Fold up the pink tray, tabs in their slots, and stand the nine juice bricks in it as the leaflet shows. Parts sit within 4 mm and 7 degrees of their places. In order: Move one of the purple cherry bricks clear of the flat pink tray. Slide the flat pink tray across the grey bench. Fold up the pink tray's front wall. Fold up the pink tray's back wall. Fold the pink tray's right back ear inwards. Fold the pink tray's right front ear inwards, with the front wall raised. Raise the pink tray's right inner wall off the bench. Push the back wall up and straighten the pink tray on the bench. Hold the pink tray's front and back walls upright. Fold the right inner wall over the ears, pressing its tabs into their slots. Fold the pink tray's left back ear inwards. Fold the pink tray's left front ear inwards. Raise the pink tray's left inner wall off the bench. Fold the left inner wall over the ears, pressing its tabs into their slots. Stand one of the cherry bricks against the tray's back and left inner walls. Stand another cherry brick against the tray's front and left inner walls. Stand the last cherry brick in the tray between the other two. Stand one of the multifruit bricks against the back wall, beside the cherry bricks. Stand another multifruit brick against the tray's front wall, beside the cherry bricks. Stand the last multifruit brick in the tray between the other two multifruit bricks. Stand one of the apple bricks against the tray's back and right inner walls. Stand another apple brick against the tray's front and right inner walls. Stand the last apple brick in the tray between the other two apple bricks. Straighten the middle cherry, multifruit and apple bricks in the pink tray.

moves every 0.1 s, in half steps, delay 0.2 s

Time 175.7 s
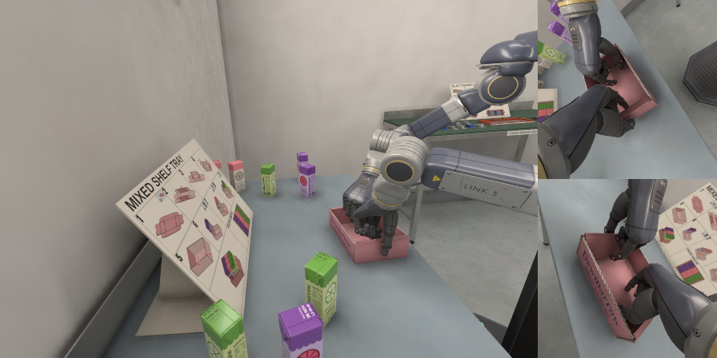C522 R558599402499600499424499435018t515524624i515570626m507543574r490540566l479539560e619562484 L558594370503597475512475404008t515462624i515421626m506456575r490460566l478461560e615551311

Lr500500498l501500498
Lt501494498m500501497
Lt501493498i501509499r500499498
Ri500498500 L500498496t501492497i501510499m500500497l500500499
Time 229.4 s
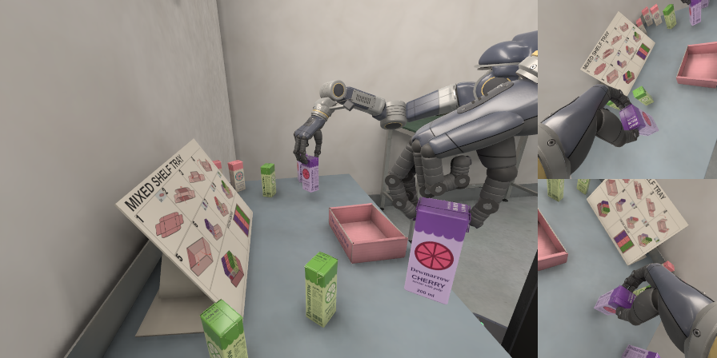C522 R530564455500600500413500450034t515519625i523568625m506569626r490540559l479540553e617541500 L546538314500600500583500444042t515482624i524425626m506424626r490458556l478458551e627532288

R528458376500520500500r499501499l500501499e451464447
R528458376498520500500e449462435
R528458376498520500500e449460423
R528458376500522500500r500501499e451456411
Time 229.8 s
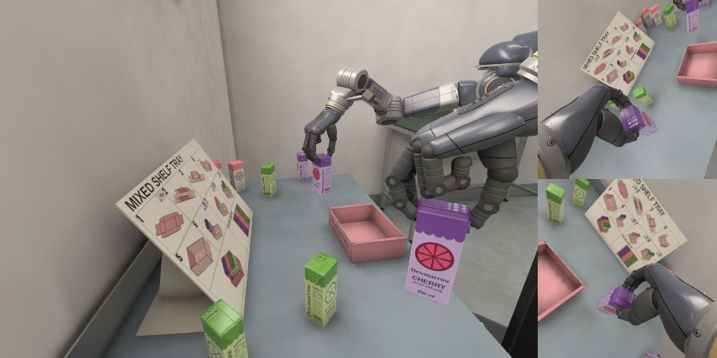C522 R534557432500600501408500461034t515519625i523568625m506568626r490541558l479541552e609535492 L546538313500600500583500444042t515482624i524425626m506424626r490458556l478458551e627532288

R528456378500522500500e456454397
R528458382500520500500e468458397
R526462392498518500500e478458400
R521470416498514500500
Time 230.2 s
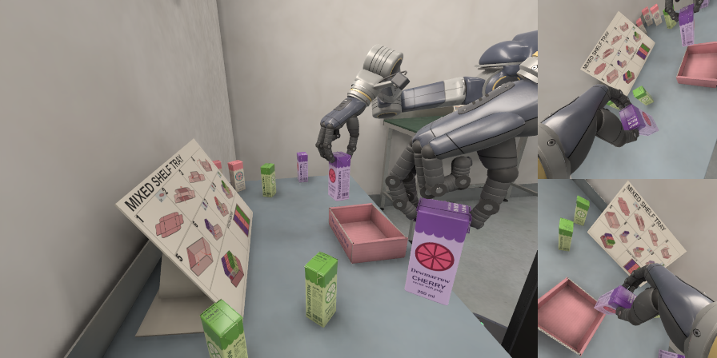C522 R541547400500600500402500478034t515519625i523568625m506568626r490542556l478541551e598525473 L546538313500600500583500444042t515482624i524425626m506424626r490458556l478458551e627532288

R517478442500510500500
R511484466
R506490482500502502500
R504494494
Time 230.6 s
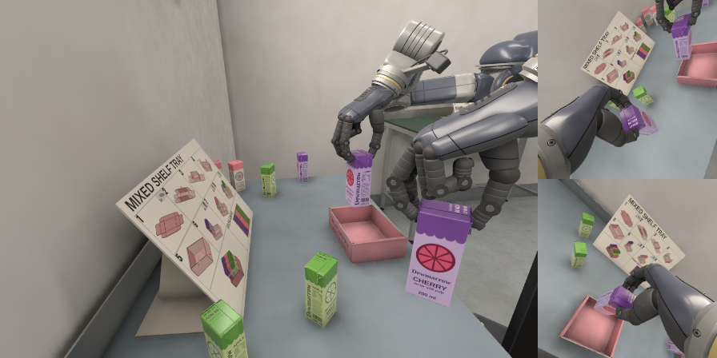C522 R545541380500600500401500490034t515519625i523568625m506568626r490542556l478541551e595518454 L546538313500600500583500444042t515482624i524425626m506424626r490458556l478458551e627532288

R504496500498502500500
hold
hold
hold
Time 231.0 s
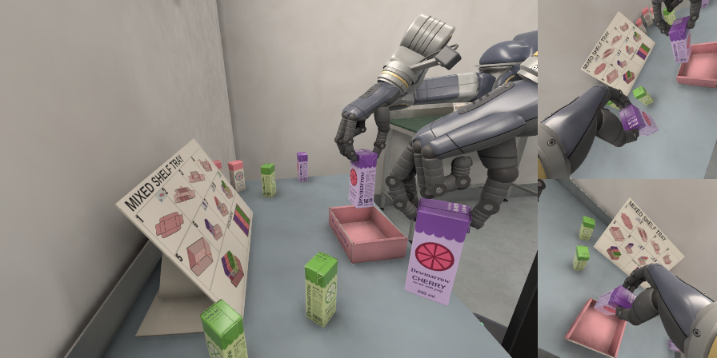C522 R545540378500600500400500491034t515519625i523568625m506568626r490542556l478541551e595517451 L546538313500600500583500444042t515482624i524425626m506424626r490458556l478458551e627532288

hold
hold
R502498504
hold
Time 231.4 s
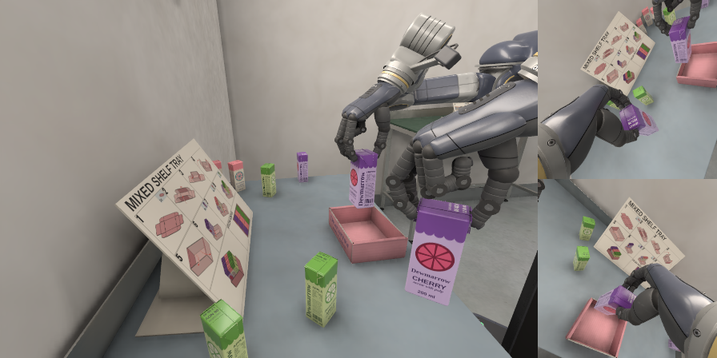C522 R546540378500600500400500491034t515519625i523568625m506568626r490542556l478541551e595517451 L546538313500600500583500444042t515482624i524425626m506424626r490458556l478458551e627532288

hold
R504496504
hold
R502504504
R498516506
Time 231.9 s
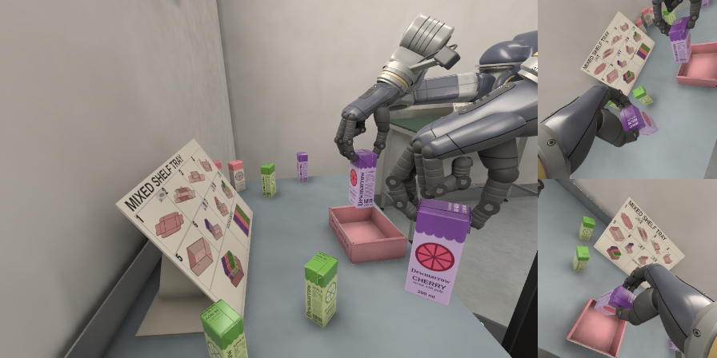C522 R545540378500600500400500491034t515519625i523568625m506568626r490542556l478541551e595517451 L546538313500600500583500444042t515482624i524425626m506424626r490458556l478458551e627532288

R498530508
R502540506
R506548506
R510554508e502528512
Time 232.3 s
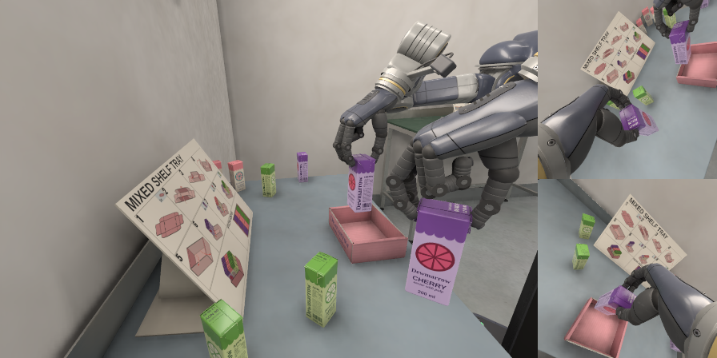C522 R545544378500600500400500491034t515519625i523568625m506568626r490542556l478541551e595519452 L546538313500600500583500444042t515482624i524425626m506424626r490458556l478458551e627532288

R510554506e502526510
R510552504502500502500e504528508
R508550500504500504500e504526502
R504546494504500506500
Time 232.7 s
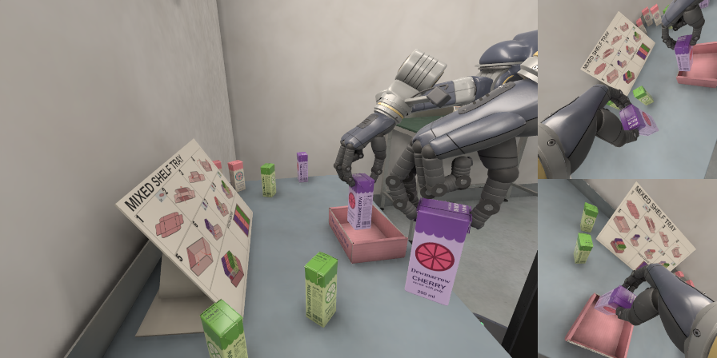C522 R546556379500600500400500491034t515519625i523568625m506568626r490542556l478541551e595526455 L546538313500600500583500444042t515482624i524425626m506424626r490458556l478458551e627532288

R500542490
R496536492502500504500t499512498i500494499r500501499
R496532498
R498524500
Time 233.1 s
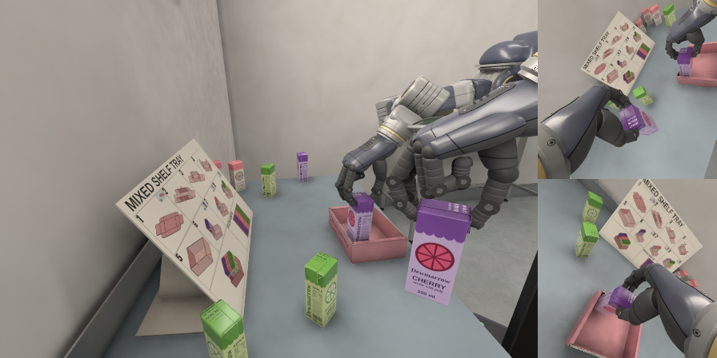C522 R546567378497600502400497491034t515519625i523568625m506568626r490542556l478541551e596531454 L546538313500600500583500444042t515482624i524425626m506424626r490458556l478458551e627532288

R502516502500500502500
hold
Rt501512498m500493497
R502498502
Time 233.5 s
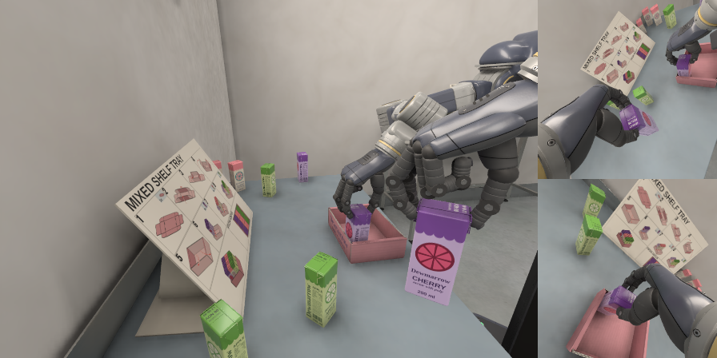C522 R545573377495600503400495491034t514519624i524568626m506569626r490543556l478541551e597535454 L546538313500600500583500444042t515482624i524425626m506424626r490458556l478458551e627532288

hold
R502500502t501506499i500497499m500497499
Rt499500500i500501500m500500501
Rt500499500i500502500m500502500
Rt500497500i500503500m500503500
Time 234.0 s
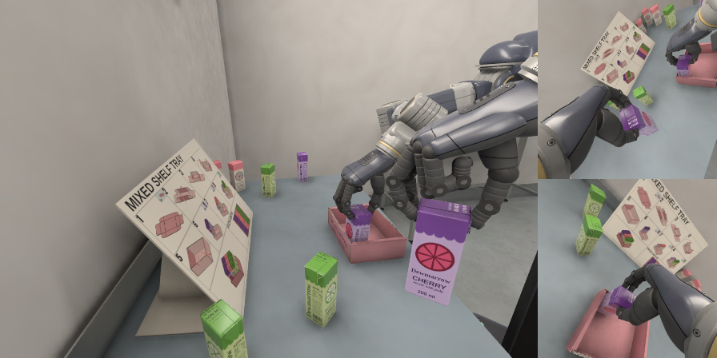C522 R545573377495600503401495491035t514519624i524568626m506569626r490543556l478541551e597535454 L546538313500600500583500444042t515482624i524425626m506424626r490458556l478458551e627532288

Rt500496500i500504500m500504500
Rt500493500i500509500m500509500r500499502l500499502
Rt501487500i500516500m500515500r500497503l500499504
Rt501481500i500521500m500521499r500499505l500499503
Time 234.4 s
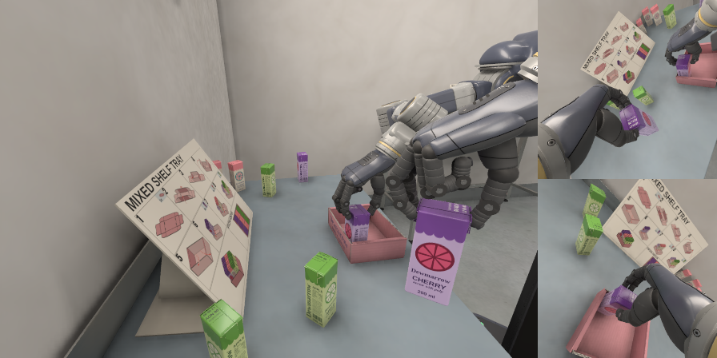C522 R545573377495600503401495491041t514516625i524572626m506572626r490543556l478541551e597535454 L546538313500600500583500444042t515482624i524425626m506424626r490458556l478458551e627532288

Rt501488499m500515499r500499503l501499505
Rt501494499r500500502
Rr500500502l501499504
Rr500500502l500500502
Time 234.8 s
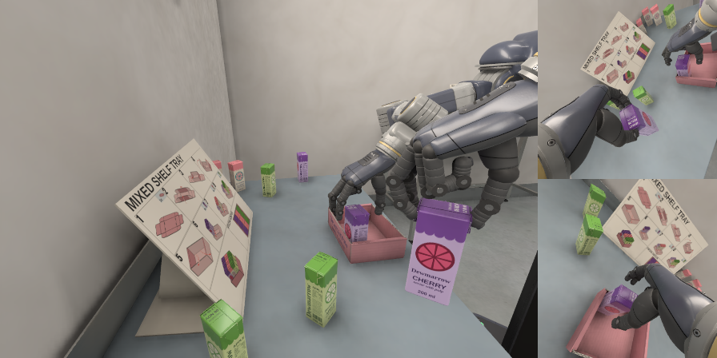C522 R545573377495600503401495491081t515499624i524594626m506594625r490541561l478540556e597535454 L546538313500600500583500444042t515482624i524425626m506424626r490458556l478458551e627532288

Rr500500502
Rr500500502l500500501
R502482504r500500502
R502458506r500500502e494474498
R500452524500502500500
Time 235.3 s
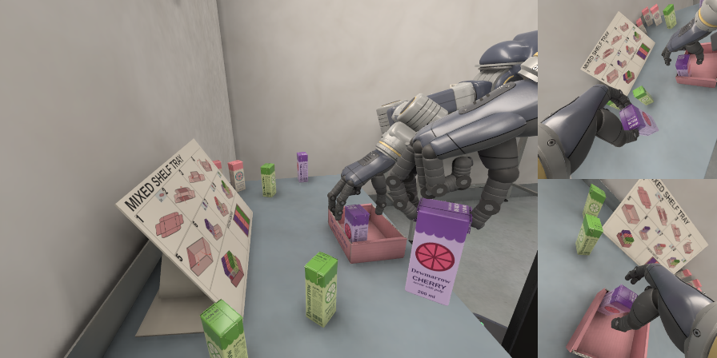C522 R545573377495600503401495491082t515498624i524595626m506595625r490541564l478539559e597535454 L546538313500600500583500444042t515482624i524425626m506424626r490458556l478458551e627532288

R497468550r500499501
R493486580500502498500
R488496610498504498500e515510584
R484500628498504498500e525512598
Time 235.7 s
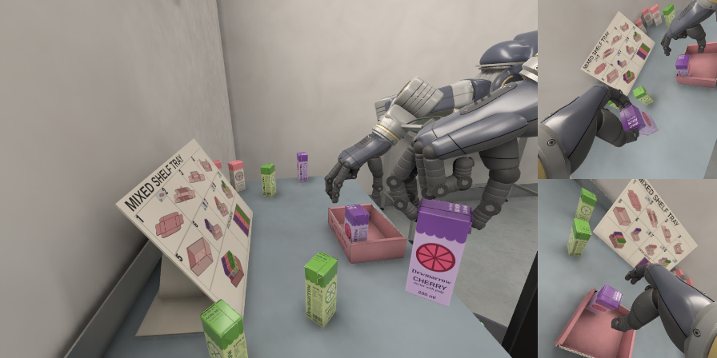C522 R544565384495600504400495492082t515498624i524595626m506595625r490540566l478539560e596531458 L546538313500600500583500444042t515482624i524425626m506424626r490458556l478458551e627532288

R484502636498504498500e534514601
R484502638498504498500e543514597
R484502640500504498500e549514589
R484500638500504500500e553514579 Lt502488498i500506499m499507498r500499500l500500499
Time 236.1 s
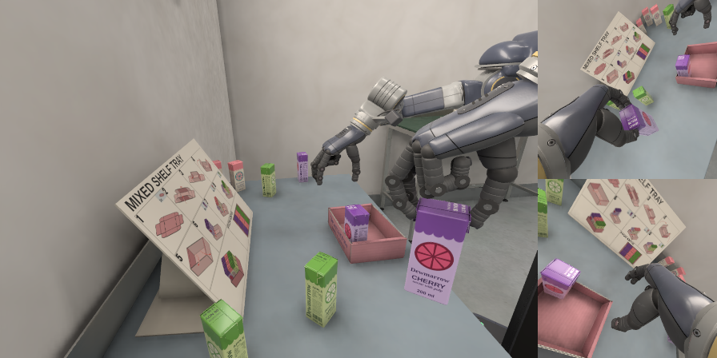C522 R541565409496600502400497495082t515498624i524595626m506595625r490540566l478539560e602534479 L546538313500600500583500444042t515482624i524425626m506424626r490458556l478458551e627532288

R484500638500504500500e555512571
R484502640500504498500e553508561
R484502640498506498500e551506553
R484502638498506498500e547504545
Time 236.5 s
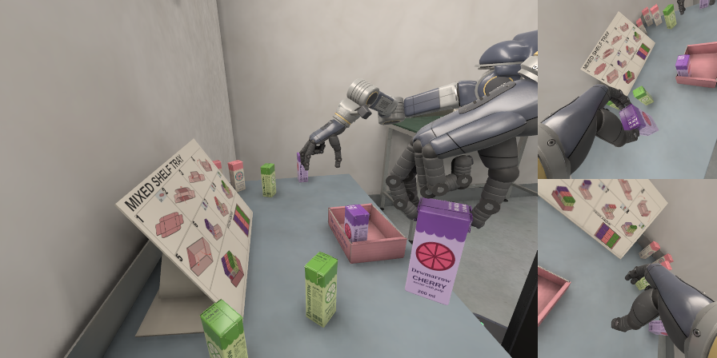C522 R536566444497600502400497498082t515498624i524595626m506595625r490540566l478539560e614537498 L546538313500600500583500444042t516482624i524425626m505424625r490457556l478458551e627532288

R484502638e541504535
R484500636500504500500e534500527
R486500630498506500500e526496520
R488500612e514494512
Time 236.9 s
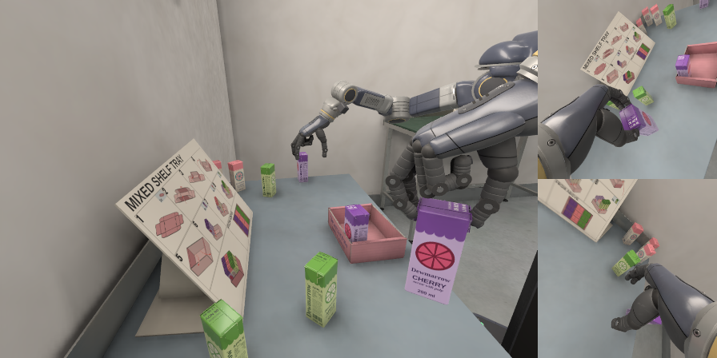C522 R532567471499600501400499501082t515498624i524595626m506595625r490540566l478539560e625538509 L546538313500600500583500444042t516482624i524425626m505425625r490457556l478458551e627532288

R491500586500502500500e506494506
R495500558
R497498536502502500500 Lt499488498m500506498
R500498518
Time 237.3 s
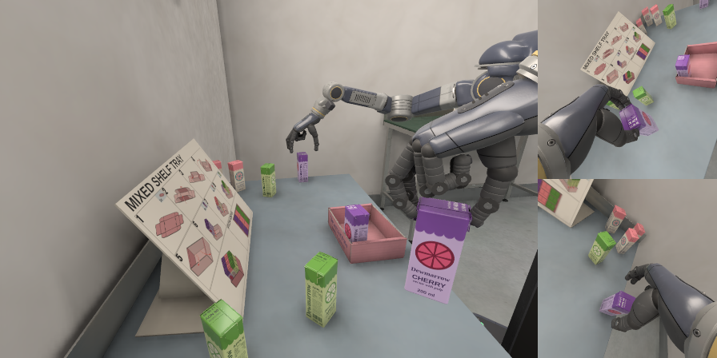C522 R529567497500600500400500504082t515498624i524595626m506595625r490540566l478539560e629537512 L546538314500600500583500444042t516482624i524425626m505425625r490457556l478458551e627532288

hold
hold
hold
hold
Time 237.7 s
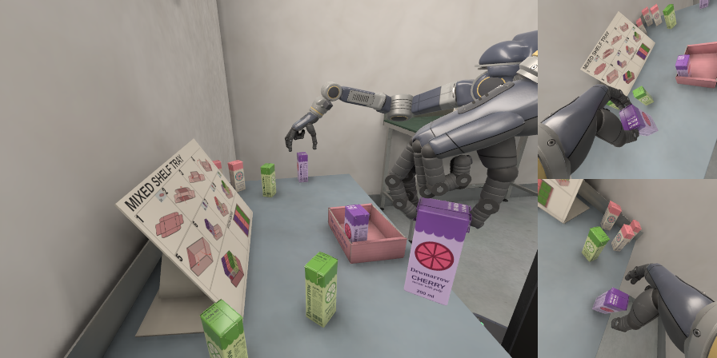C522 R529567501500600500400500505082t515498624i524595626m506595625r490540566l478539560e630537512 L546538314500600500583500444042t515482624i524425625m506424625r490457556l478458551e627532288

hold
R502498496
hold
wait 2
R500512498500488500500t500511500i500493499m500491500
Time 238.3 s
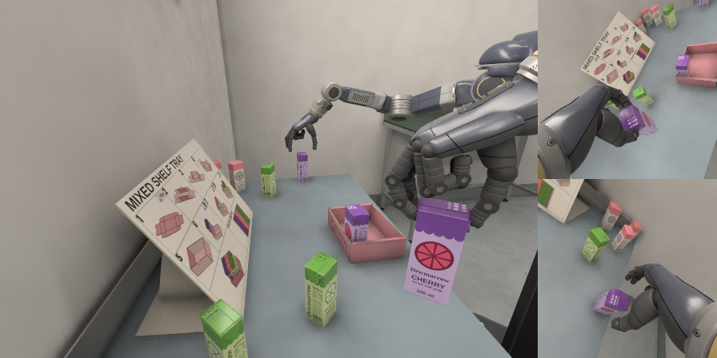C522 R529567500500600500400500505082t515498624i524595626m506595625r490540566l478539560e629537512 L546538314500600500583500444042t515482624i524425625m506424625r490457556l478458551e627532288

R500528498500478500500t500514500i500490499m500488500
R500536498498482500500t500514500i500489500m500488500
R500534498t500512500i500487500m500488500
R502520500500498500500t500511500i500487500m500488500
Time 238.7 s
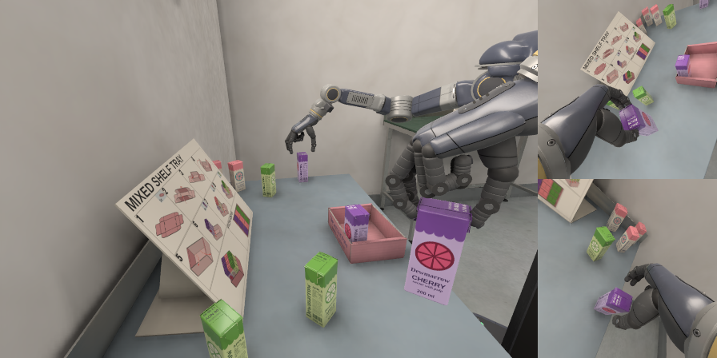C522 R528570500500600501400500497067t515507624i524589625m506588625r490540566l478539560e629538512 L546538313500600500583500444042t515482624i524425625m506424625r490457556l478458551e627532288

Rt500509500i500488500m500488500
Rt500509500i500488500m500488500
Rt500498500i500501500m500501500
Rt500503499i499502499m500501499r500501499l501500499
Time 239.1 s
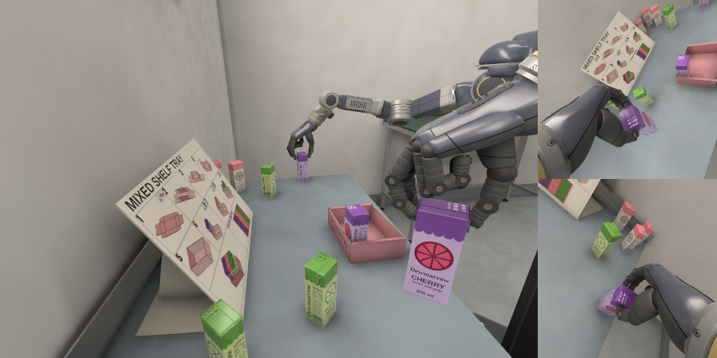C522 R528575500500600500400500493041t515519624i524575625m506574625r490540566l478539560e630541511 L546538314500600500583500444042t515482624i524425625m506424625r490457556l478458551e627532288

Rt501509498i499500499m500499498r500500497l501500497
Ri499497499
Rt500509499i500494500m500494499r500500497l501500497
Rm500493499r500500497l501500497
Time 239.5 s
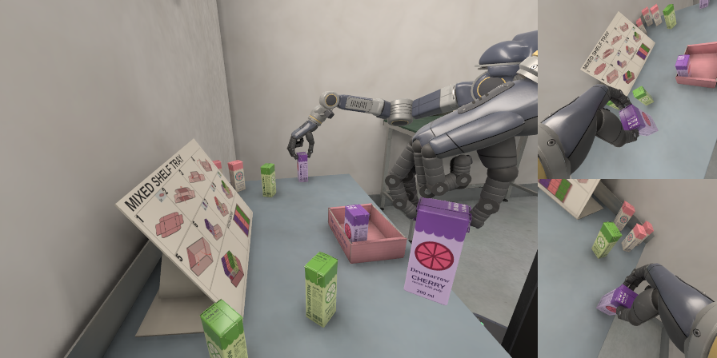C522 R528575500500600500400500493036t515521624i524572625m506572625r490540565l479539558e630541511 L546538314500600500583500444042t515482624i524425625m506424625r490457556l478458551e627532288

Rt500509499r500500497
Rt501511498i499494499r500500497l500500498
R502496498t501512498i499495499r500500497l500500498
R504474496l500500498
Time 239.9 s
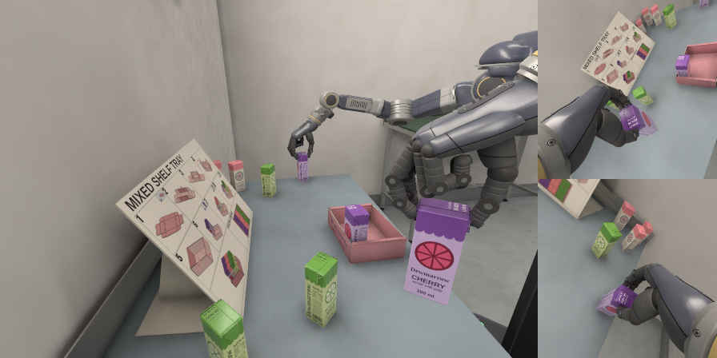C522 R528575500500600500400500493035t515521624i524570625m507570625r491540561l480539555e630541511 L546538314500600500583500444042t515482624i524425625m506424625r490457556l478458551e627532288

R506452490e496474506
R512452470m499494498r499501499l500501499e496476506
R521462444e498488502
R529470416e496496498
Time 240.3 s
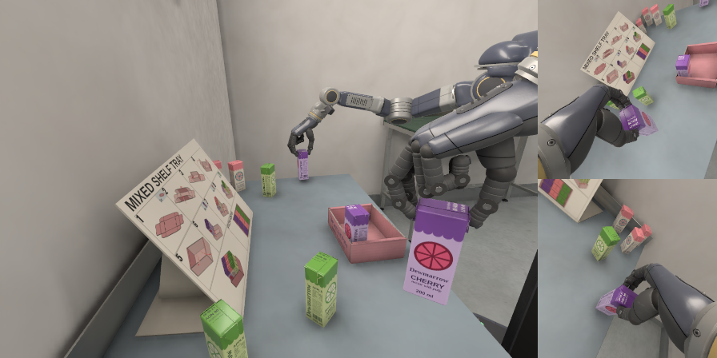C522 R528570499500600500400500493034t515521624i523570625m507570625r491540558l479539552e629538512 L546538314501600500583500444042t515482624i524425625m506424625r490457556l478458551e627532288

R534472396r500502499l500501499e490496494
R536472385e482494490
R538470383e474488486
R540470381500498500500e466486479
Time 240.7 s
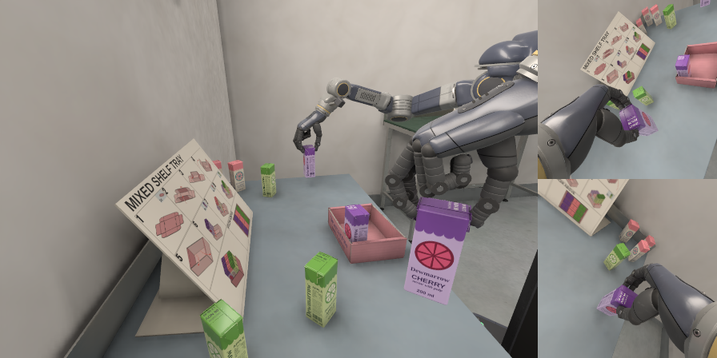C522 R534564481500600500400500493034t515521624i523570625m506570625r490541557l479541552e629537512 L546538314500600500583500444042t515482624i524425625m506424625r490457556l478458551e627532288

R540470379e458484471
R540470381e451478463
R540470381e445476453
R540470381e441474443 Lt502488498i499507499m501506499
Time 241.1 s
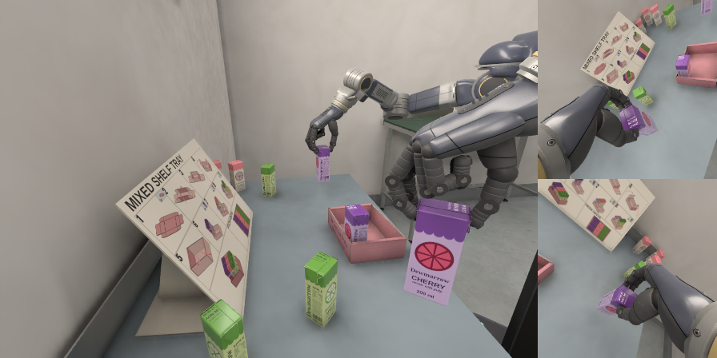C522 R542557455499600500400499492034t515521624i523570625m506570625r490542556l478541551e622534508 L546538313500600500583500444042t515482624i524425625m506424625r490457556l478458551e627532288

R538470381e441468437
R538470381e443470429
R540470381e445468419
R540470383e449468407
